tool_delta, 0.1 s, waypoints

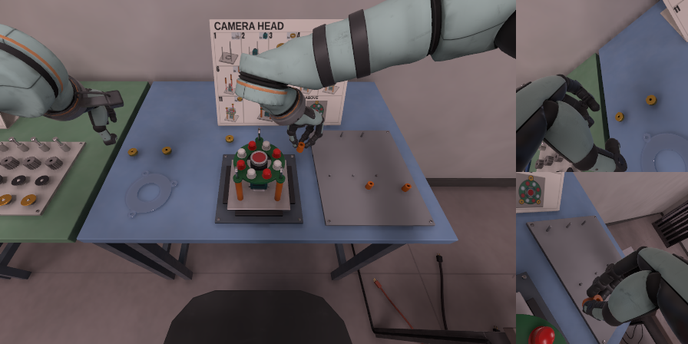R 97 357 333, 0 100 -1, 95 0 30, 6, tips 13 28 104, 19 44 104, 5 50 106. L -284 305 315, 0 100 0, 35 0 -94, 25, tips 13 -13 91, 13 -66 91, 5 -36 63. Base. Head 0 48. Camera 508, 0 82 58, 100 0 0

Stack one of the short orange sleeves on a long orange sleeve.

R538464482499501505494t499510497i500498499m500492497 L501500500500500500501t500500500i500500500m500500500 B500500500 E498495
